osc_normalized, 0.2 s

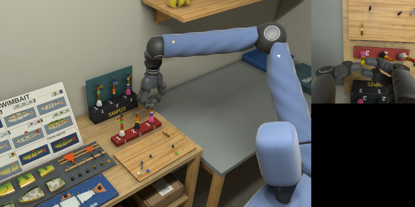R 807 -70 1009, 0 0 -100, -7 100 0, 0, tips 0 -13 158, 15 12 160, -15 5 158. Base. Camera -211 671 1937, 65 -49 -59, -57 -82 5

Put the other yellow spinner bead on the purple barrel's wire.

[-0.001, 0.000, -0.030, 0.000, 0.000, 0.000, 1.00, 0.000, -0.024, 0.010, 0.000, 0.024, 0.008, 0.000, 0.000, 0.000, 0.000, 0.000, 0.000]
